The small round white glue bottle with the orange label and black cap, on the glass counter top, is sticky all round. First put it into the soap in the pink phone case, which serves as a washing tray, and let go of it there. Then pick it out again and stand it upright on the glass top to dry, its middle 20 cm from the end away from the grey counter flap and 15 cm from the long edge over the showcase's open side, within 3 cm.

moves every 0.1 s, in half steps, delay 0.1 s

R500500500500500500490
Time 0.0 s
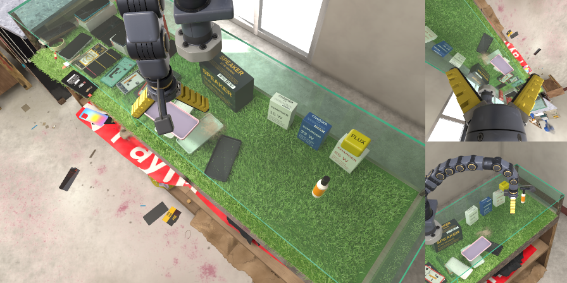C562 R470628337500600500400500495088e471566383

R512502497
R531510494498496499500
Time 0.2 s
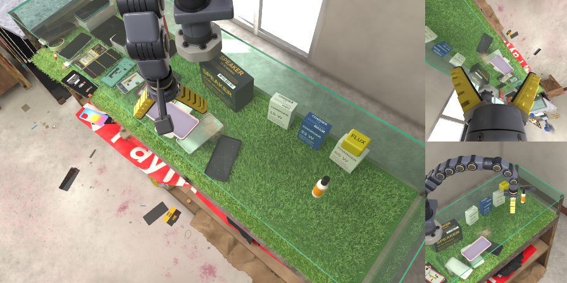C562 R470628337500600500400500495079e471566383

R555518490493492498500
R575524485491490496500
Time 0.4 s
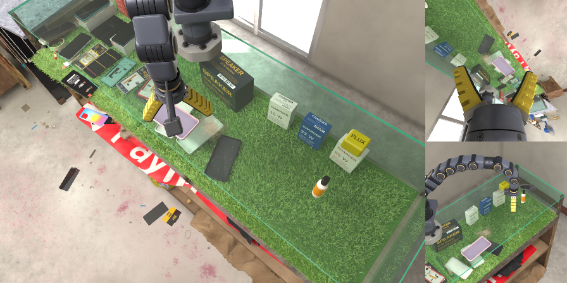C562 R475629336500600499400500493079e473566383

R586530482488486495500
R592534482486482493500
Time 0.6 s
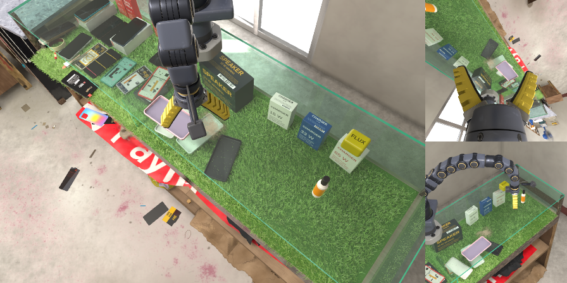C562 R484632334502600495401501489079e477567383

R594534481484478494500
R594536481481478492500
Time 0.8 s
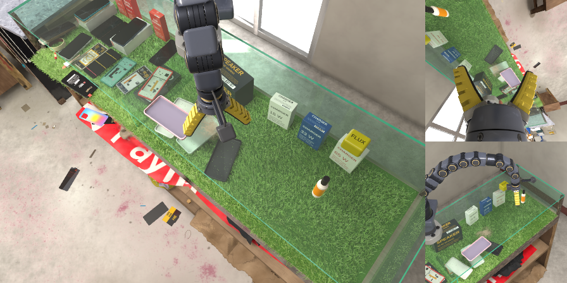C562 R497637332506599488402503479079e486570382

R592538482481476491500
R590540481481474491500
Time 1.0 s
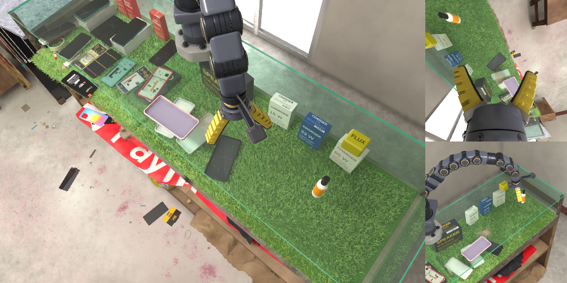C562 R507641330510598482405504470079e491573382

R590542481479474491500
R589544483479474491500
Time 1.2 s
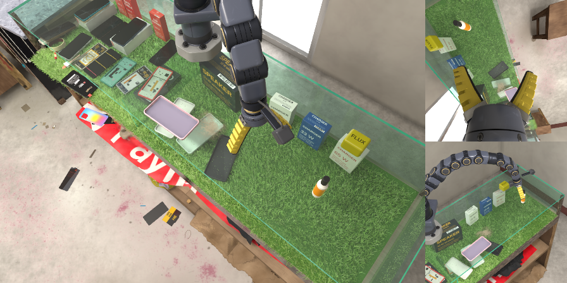C562 R517645327516596476408505460079e496576381

R587548483480474493500
R586552482480476493500
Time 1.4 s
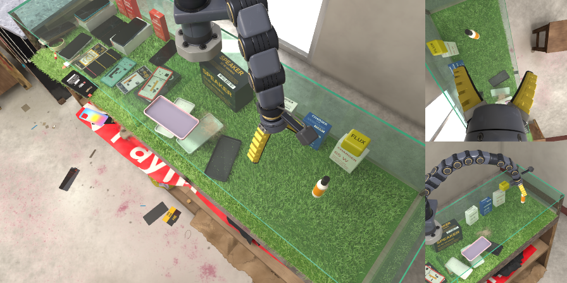C562 R524649326520594472412505453079e498578381

R582556483481476492500
R580562483483478492500
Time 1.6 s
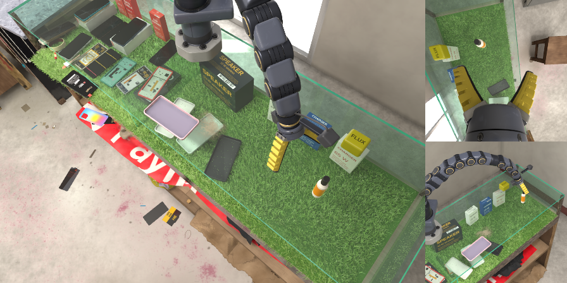C562 R534655324525591467417503445079e503583379

R573566485485482491500
R563572488486484495500
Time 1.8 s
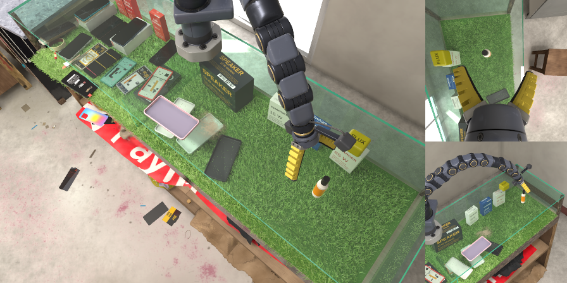C562 R542662322531588464421502438079e508590377

R547566490489488497500
R530556494493492498500
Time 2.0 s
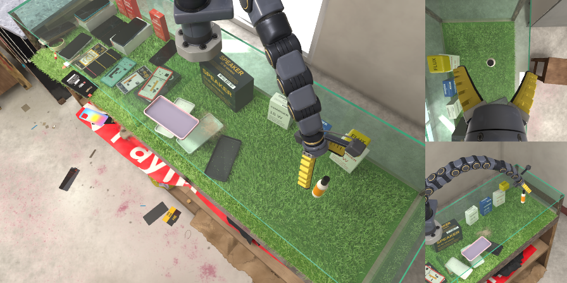C562 R549670321534586462425500434079e512597376

R514532496
R506514498
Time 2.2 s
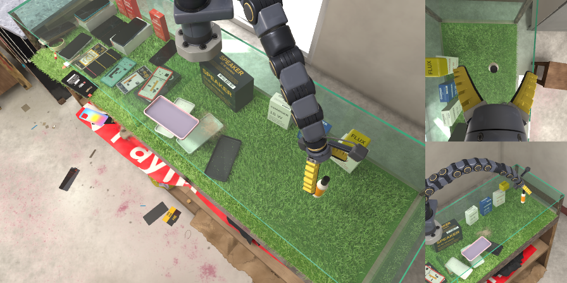C562 R551675321535585462427500432079e514603374

R502504499499500498500
hold
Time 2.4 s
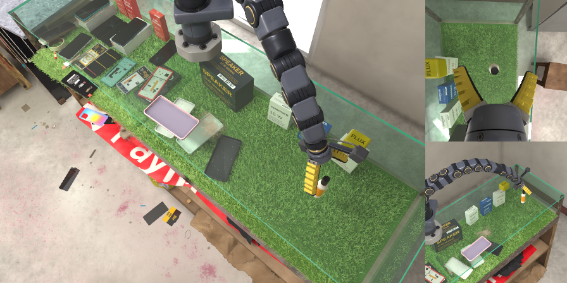C562 R552676321536585461427500432079e515605374

hold
R500502500
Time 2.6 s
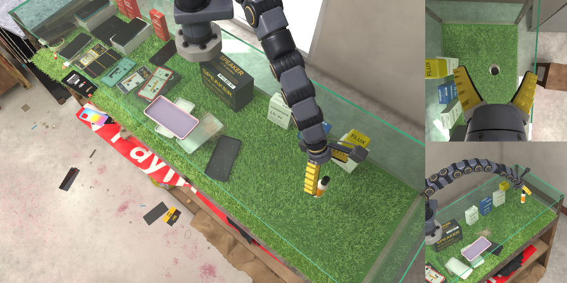C562 R552676321536585461427500432079e515605374

R498518501
R497538503500500500475
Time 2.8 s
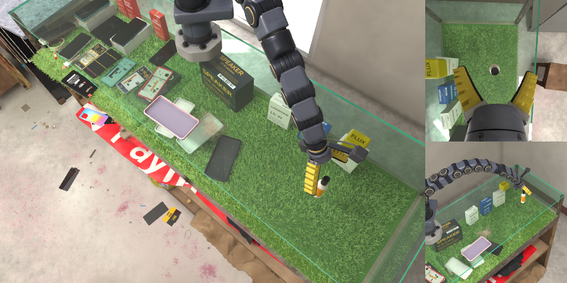C562 R552677321536585461427500432079e515606374

R497558503
R497566503
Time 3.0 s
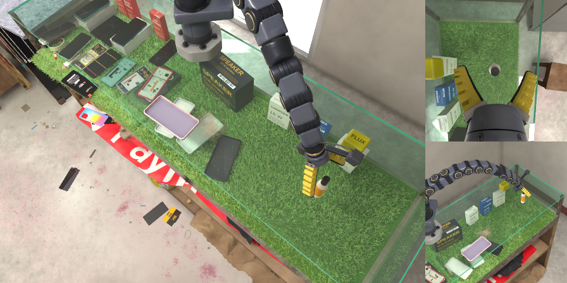C562 R552682321536585461427500432072e515607374

R498556501
R498540501
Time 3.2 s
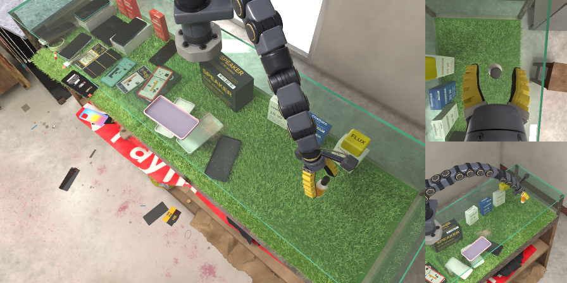C562 R551690321536585461427500432055e516615372

R500520500
hold
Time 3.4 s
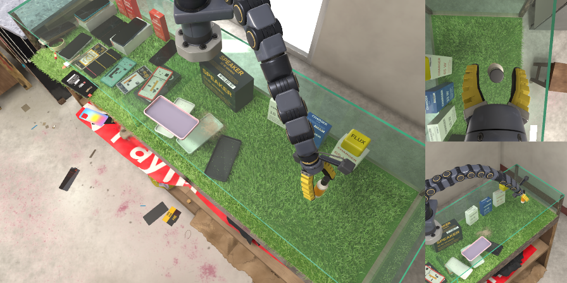C562 R551692321536585461427500432055e516617372

hold
R498500501500500500460
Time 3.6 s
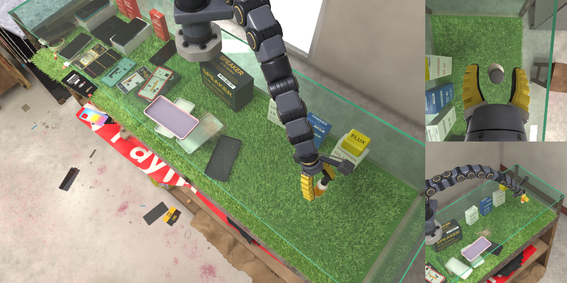C562 R551693321536585461427500432055e516617372

R498500501500500500460
R500500500500500500460
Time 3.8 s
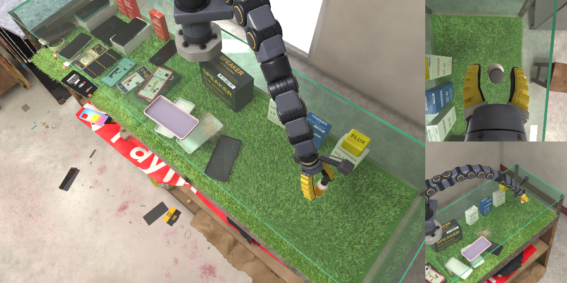C562 R551693321536585461427500432042e516617372

R500500500500500500471
R500498500
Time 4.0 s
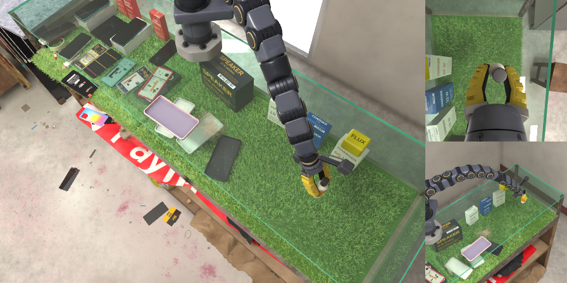C562 R551692321536585461427500432022e516617372

R501484502
R500466500
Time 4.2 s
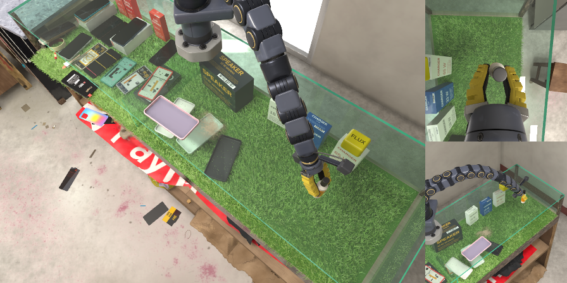C562 R551692321536585461427500432021e516617372

R502456499
R500458500
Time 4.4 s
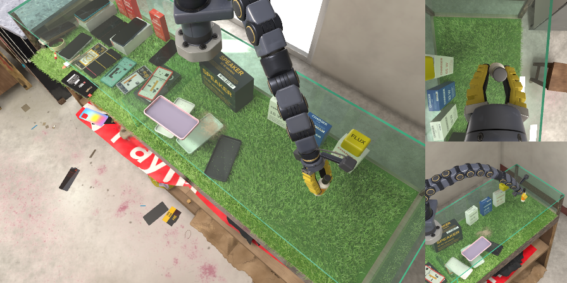C562 R551688321536585461427500432021e515614372

R499476498
R499492498
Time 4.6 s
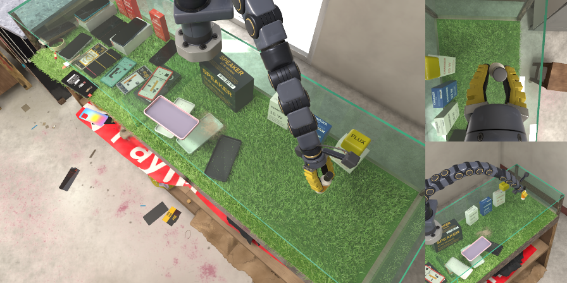C562 R551683321536585461427500432021e515610373

hold
hold
R481498513
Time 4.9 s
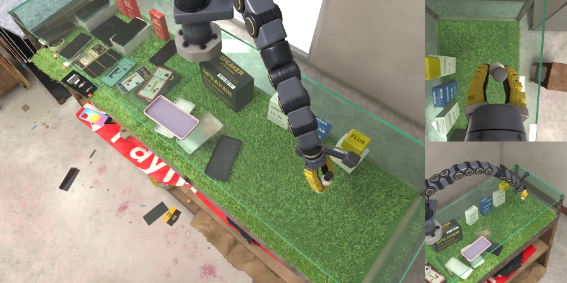C562 R551683321536585461427500432021e515610373

R457498526
R434500540
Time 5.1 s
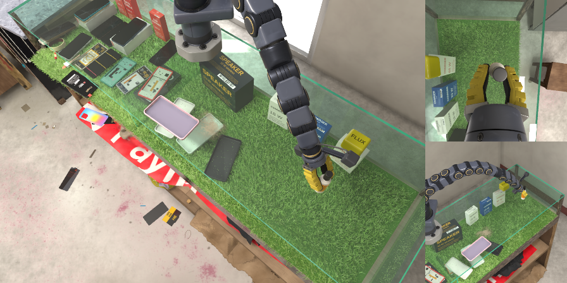C562 R550683322536585461427500432021e514609374

R419502552501500502500
R410500559
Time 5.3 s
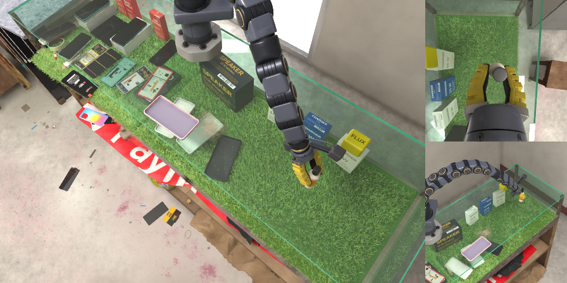C562 R542683326536584461426500432021e509605375

R409502561
R409502563
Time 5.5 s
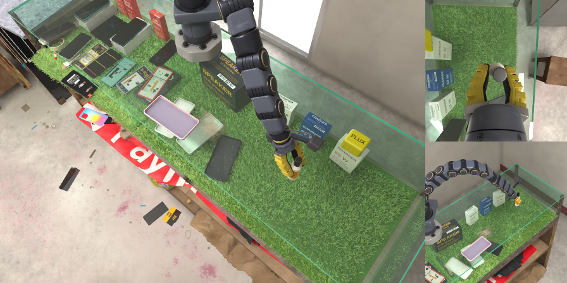C562 R533683332536584460426500432021e499602377

R409502561
R407500562
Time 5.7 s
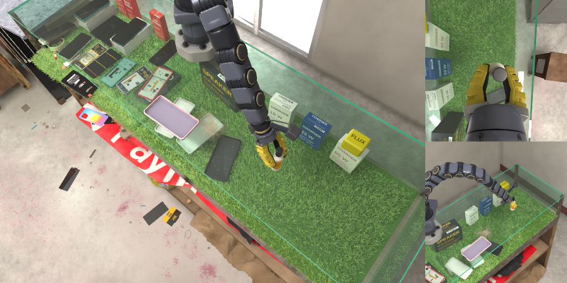C562 R523683339536584460426500432021e487600379

R407500562
R406500560
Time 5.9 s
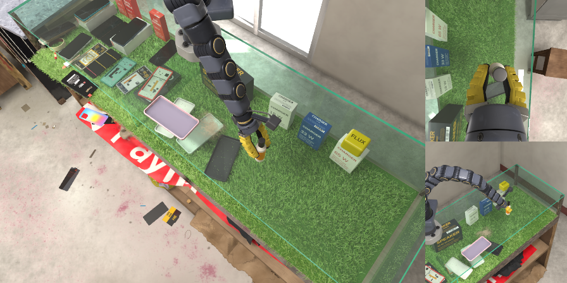C562 R510683348536584460426500432021e468600384

R406502560
R404500558
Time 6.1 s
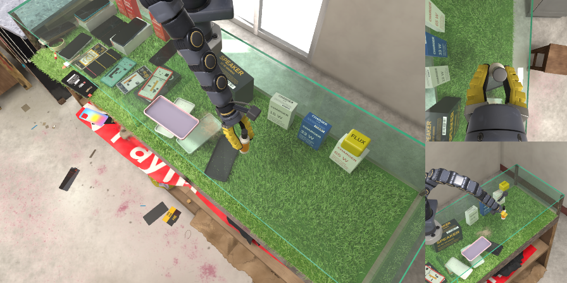C562 R503683353536584461427500432021e463600386

R406500560
R405500562
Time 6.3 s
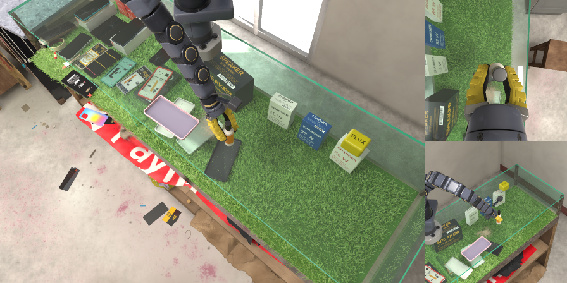C562 R490683360536584460426499432021e446600395

R402502561
R405502562
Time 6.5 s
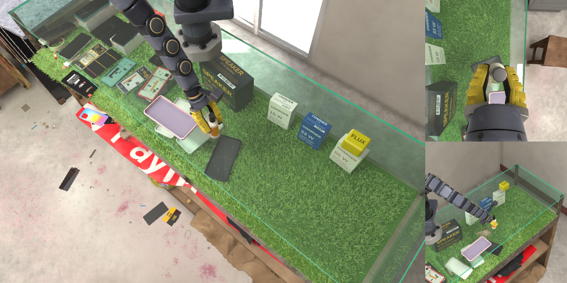C562 R480683367536584460426499432021e435600402

R404502560502500499500
R406504560
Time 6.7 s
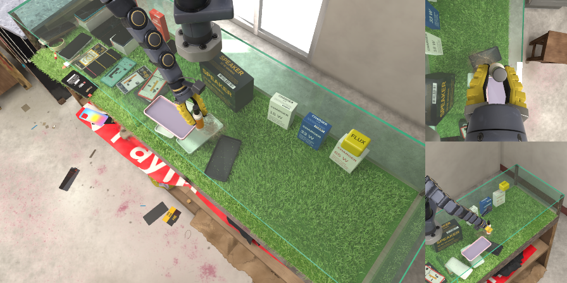C562 R469683373536584460426499432021e426600410

R410510559
R431520545
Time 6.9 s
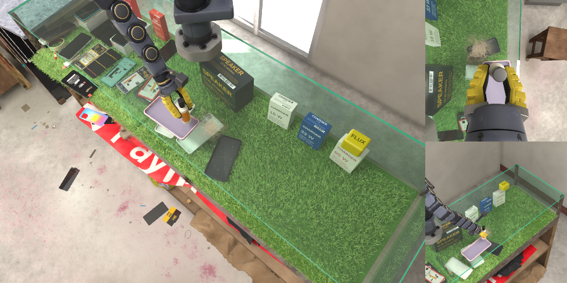C562 R462683378536584460426500432021e422600414

R456526530
R477518516
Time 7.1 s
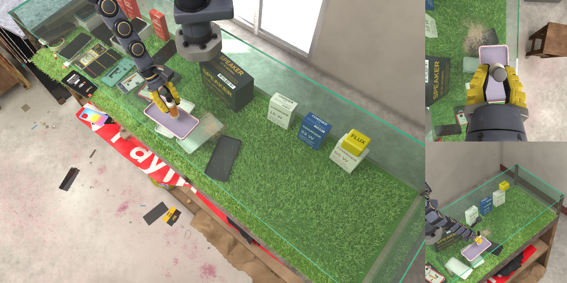C562 R454685383536585460426500432021e416602420

hold
hold
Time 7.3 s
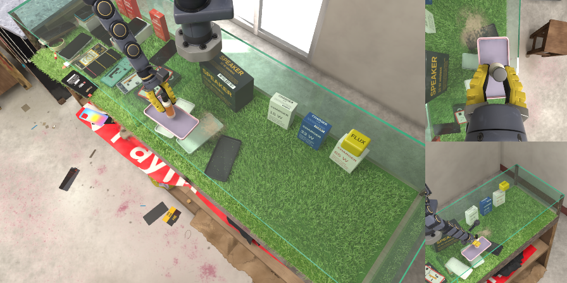C562 R451687385536585461427500432021e413604422

hold
R500512500
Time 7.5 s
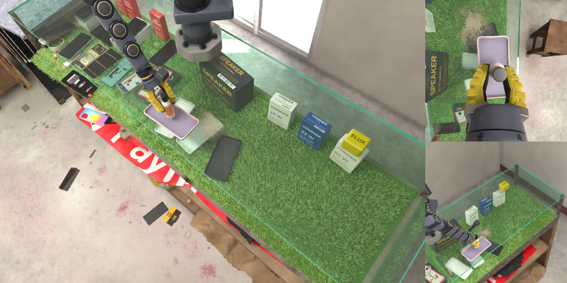C562 R451687385536585461427500432021e413604422

R500524500
R500524500
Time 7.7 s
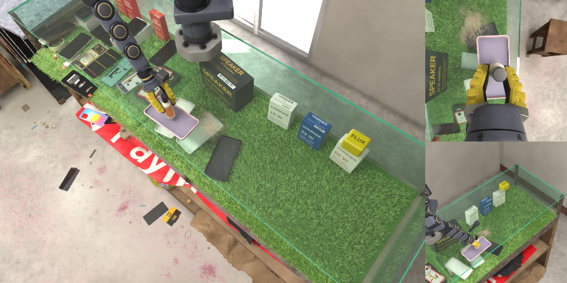C562 R451690385536585461426500432021e413607422

R501518502
hold
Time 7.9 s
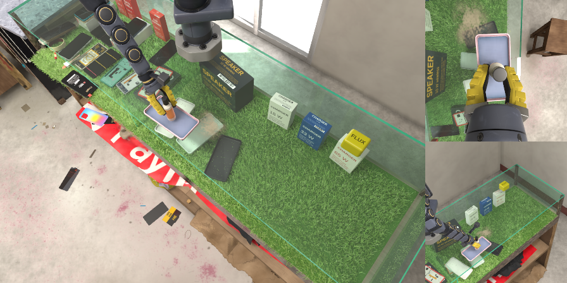C562 R451691385536585461426500432021e412608422

R498504501
hold
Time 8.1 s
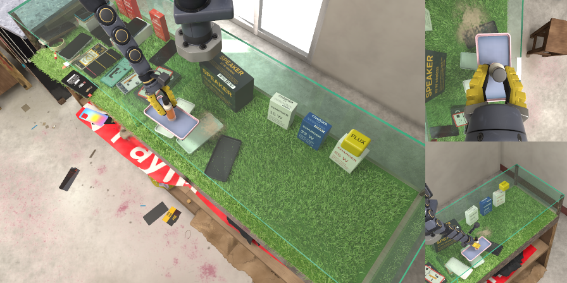C562 R451692385536585461427500432021e412609422

hold
R500504500502500499540
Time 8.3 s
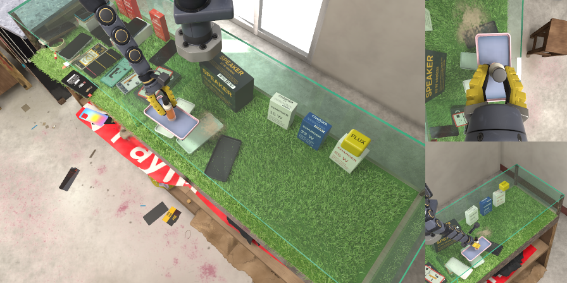C562 R451692385536585461427500432021e412609422

R500504500502500499540
R499502498500500500540
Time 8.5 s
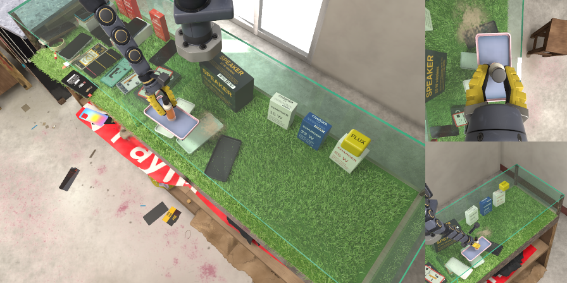C562 R451692385536585461427500432029e412609422

R499500498500500500530
hold
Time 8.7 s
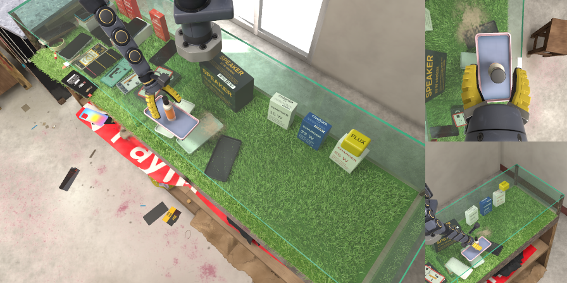C562 R451692385536585461427500432068e412609421

hold
R500488500
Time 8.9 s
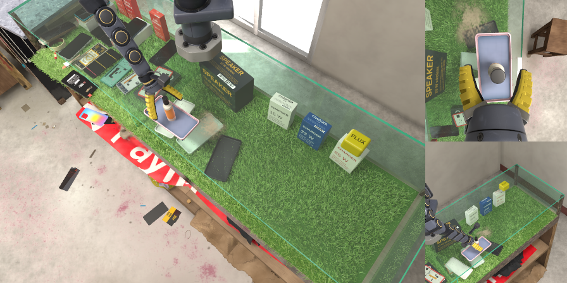C562 R451692385536585461427501432069e412609421

R500470500
R498458501
